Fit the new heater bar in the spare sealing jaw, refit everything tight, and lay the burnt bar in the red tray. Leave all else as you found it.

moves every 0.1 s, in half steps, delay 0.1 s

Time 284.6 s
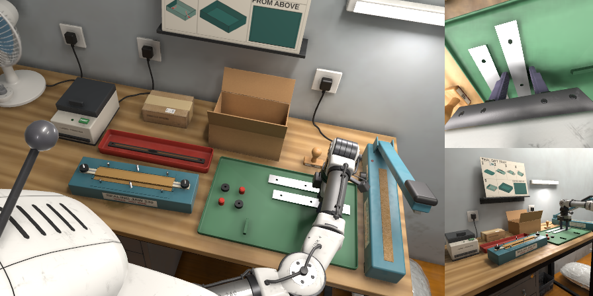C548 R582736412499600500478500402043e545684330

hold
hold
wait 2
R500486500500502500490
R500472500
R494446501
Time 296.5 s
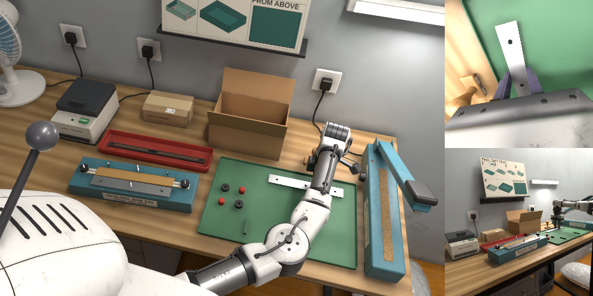C548 R581735427500600500478500403031e540683346

R487430500e496460497
R458424501500498500500
R427430501500498500500
R403446504
R394458502e507478470
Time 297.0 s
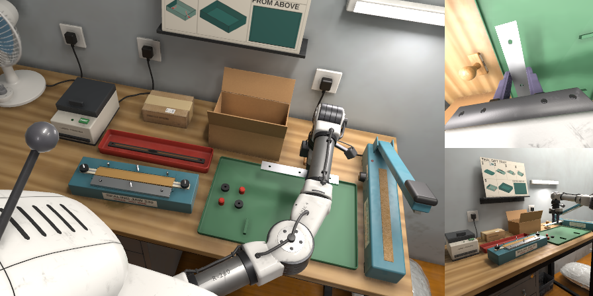C548 R570718427501600500479500402031e540675343

R387468503501498502500e505480479
R386474501e504486485
R386480504499498503500e499490494
R386482504499498503500e497488499
R383484503e496490509
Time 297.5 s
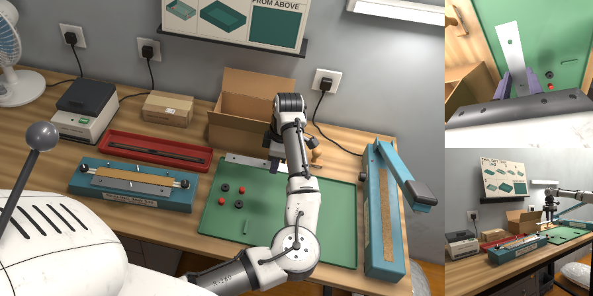C548 R543712428500600500480501402031e542671338

R383486503498498501500e494492514
R383490503e491490518
R384492505501498502500e489490523
R386494504501498502500e488492529
R386494504e484492535
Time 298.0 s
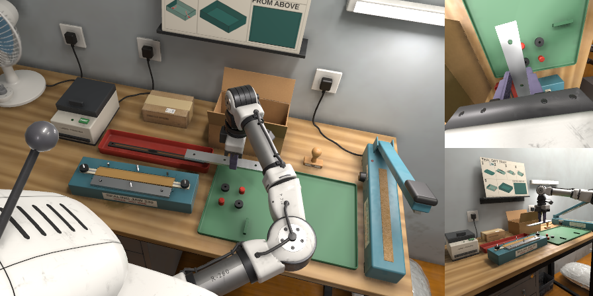C548 R514709428500600501481501402031e540668341

R383496503498498501500e480492541
R383498503e476490546
R386500504500496500500e474490547
R386504504e472492547
R387504503e467496555
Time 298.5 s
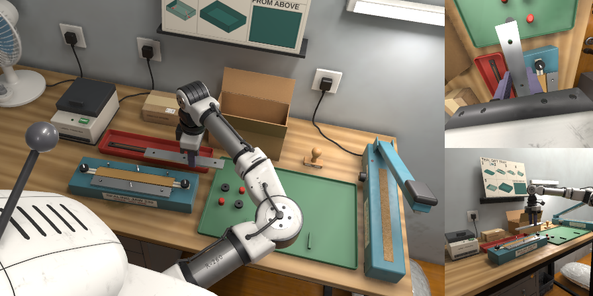C548 R484709428501600500483500401031e534666352

R387506503e464494554
R396510503e462494553
R407514502e463496547
R427516501e469504540
R445518501501498502500e477504530
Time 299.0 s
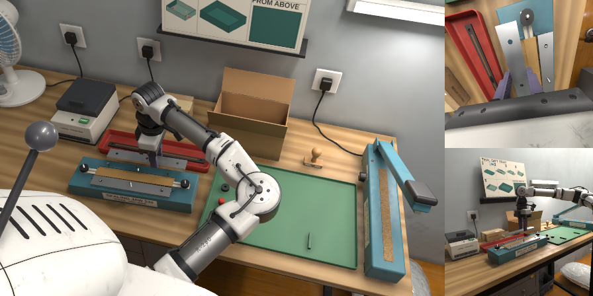C548 R459711428501600500483500401031e525664365

R467518501
R484516499
R496510500
R500504500
hold
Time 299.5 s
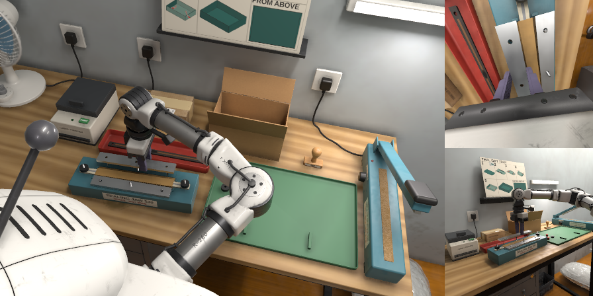C548 R452715428500600500484500401031e522665370

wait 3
R502500499
R502504499
R502508499
R500512500
R500512500
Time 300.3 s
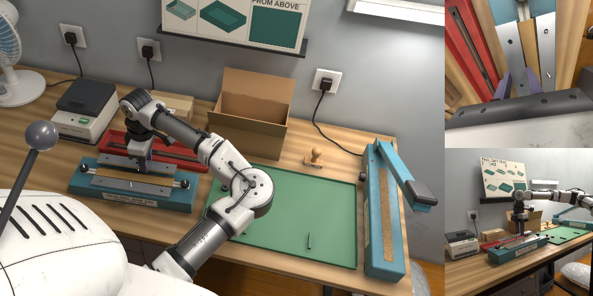C548 R453717428500600501484501401031e522666369

R500512500
R500510500
R500510500
R500512500
R500512500
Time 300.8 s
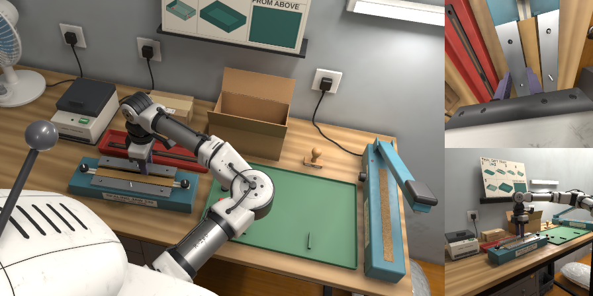C548 R453720428500600501484500401031e522668370

R500512500
R500510500
R500508500
R500508500
R500500500
hold
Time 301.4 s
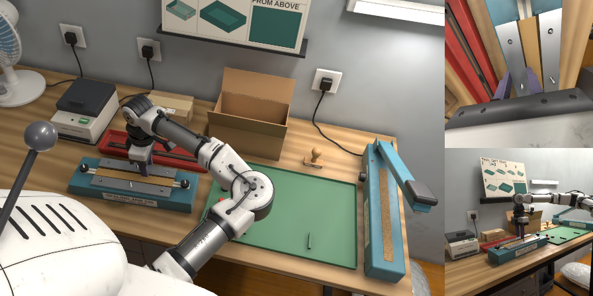C548 R453721428500600500484500401031e523669370

hold
hold
hold
hold
R500500500500500500511
R500498500
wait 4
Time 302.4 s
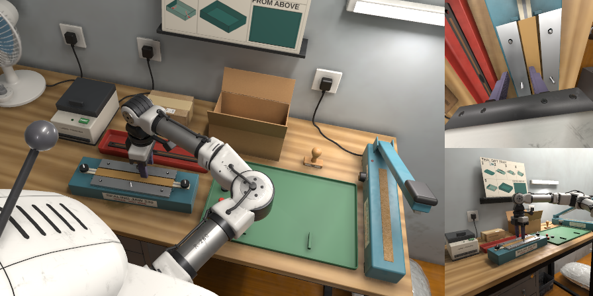C548 R453721428500600500485500401042e523669370

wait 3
R500486500
R502470499
R510448497500496500500
R524436495500492500493
R557442485500478500500e527480460
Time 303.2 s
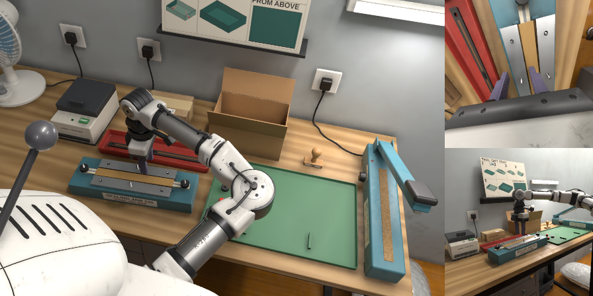C548 R454714428500600501486501401042e523667369

R589462473500462500500e547498438
R613482466500450500500e558514424
R617494466498446501500e554506417
R617502466498444501500e547496411
R615508467500440500500e542506414
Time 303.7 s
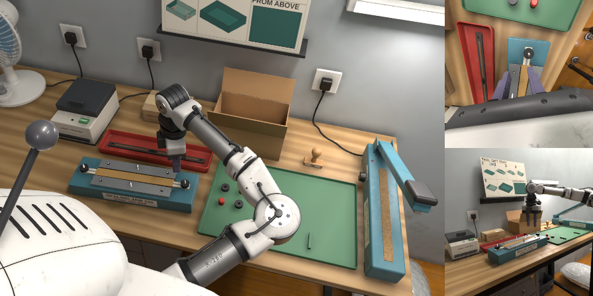C548 R478707421499600500522500403035e534667354

R615516467502438499500e537510417
R614524468500438500500e530506418
R611534467500442500500e527518424
R605546469500444500500e524536432
R592556474500452500500
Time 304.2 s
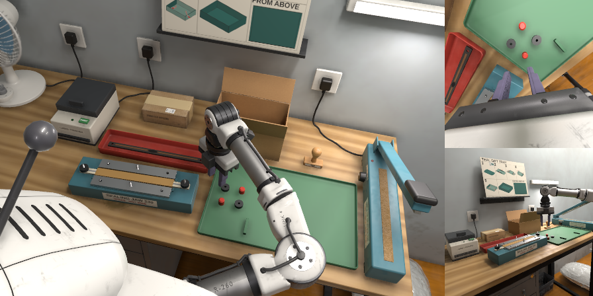C548 R507713413499600500568501426035e543669333

R574562478499460498500
R548562485501472497500
R529558490502484499500
R512544496500494500500e504520489
R504530498
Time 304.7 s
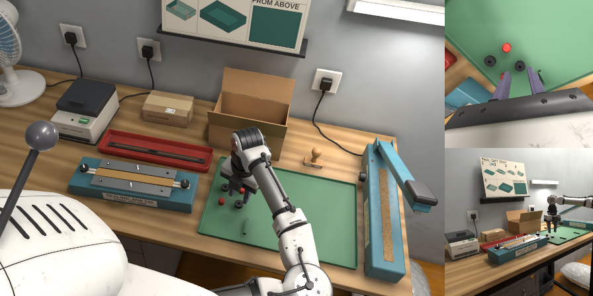C548 R521727409500600500585501447035e546680323

hold
R500506500
hold
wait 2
R500510500
R500522500500498500500
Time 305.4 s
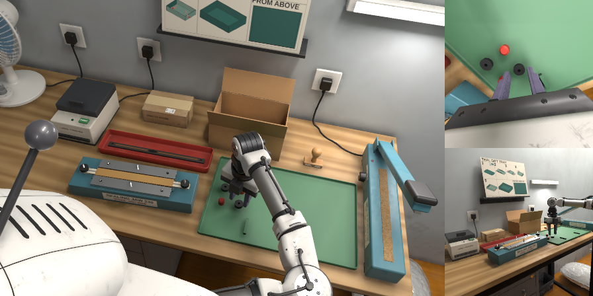C548 R521730409500600500585500447035e547681323

R500528500
R501524502500500500483
hold
R500506500
hold
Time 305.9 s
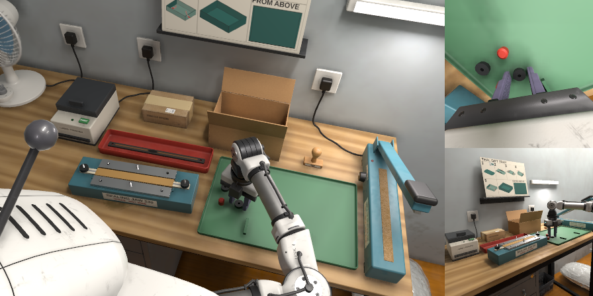C548 R521735410500600500585500447035e547684323

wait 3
R500500500500500500493
R500500500500500500504
hold
hold
R500488500
R500472500
R497448499500496500500e498468501
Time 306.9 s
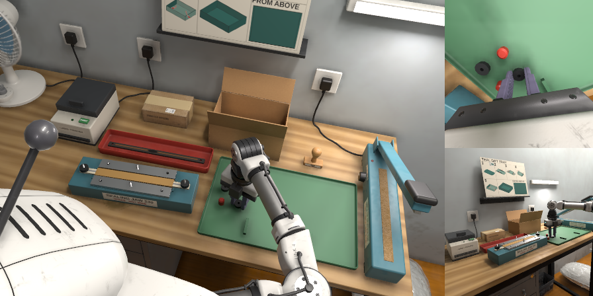C548 R521735410500600500585500447023e547684322

R489430501500490500500e496460506
R463420503500476500500e494460519
R436422505500460500500e491464531
R414434507500448500500e488466539
R403446506500444500500e485456541
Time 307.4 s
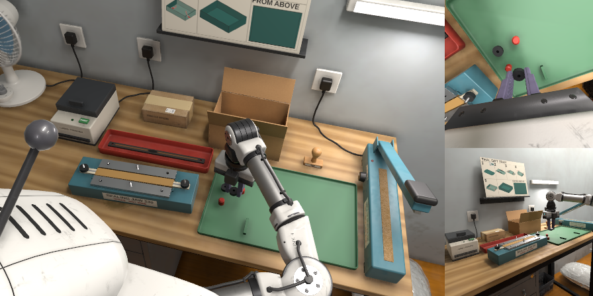C548 R515718410500600500592500461023e546676326

R394460506501440502500e479448547
R390470508501438502500e476456555
R388480509501438502500e476482564
R386484508500438500500e474496573
R386490508498438501500e470498578
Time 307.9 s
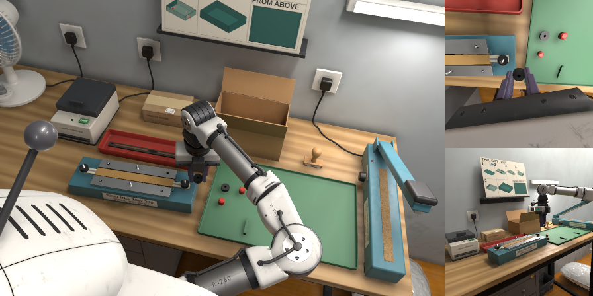C548 R488709411500600500599500512023e540666338

R385494506498438501500e464500581
R387500507501442502500e459500579
R387504507501446502500e454502579
R396510507501454502500e452502573
R410518507500462500500e454506565
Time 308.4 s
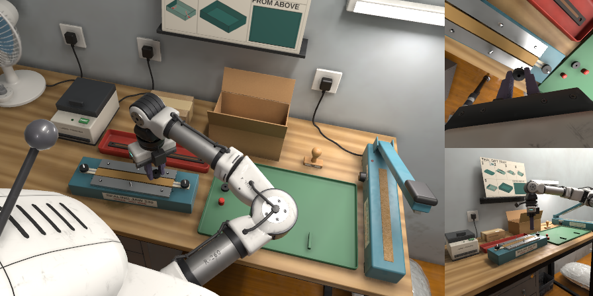C548 R460707413500600500580500560023e531665358

R431524505500478500500e464508549
R450528503e475512535
R474526502501498502500e488512517
R491520500e498512505
R500512500e502504499
